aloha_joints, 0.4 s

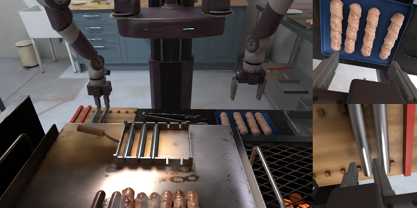R joints 40 60 46 103 0 -28 -40, 202 -307 62, -1 0 -100, 0 -100 0, 30. L joints 36 38 52 108 0 -17 -35, 228 310 136, 0 0 -100, 1 -100 0, 94. Torso joints 858. Base. Camera 1025 13 625, -83 -8 -55, -7 100 -3
[0.626, 0.660, 0.903, 1.888, -0.004, -0.305, -0.613, 1.00, 0.690, 1.043, 0.795, 1.792, 0.008, -0.486, -0.697, 0.32, 0.858, 0.000, 0.000, 0.000]

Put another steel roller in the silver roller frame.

[0.626, 0.660, 0.902, 1.888, -0.003, -0.305, -0.613, 1.00, 0.685, 1.101, 0.789, 1.732, 0.010, -0.478, -0.694, 0.32, 0.858, 0.000, 0.000, 0.000]
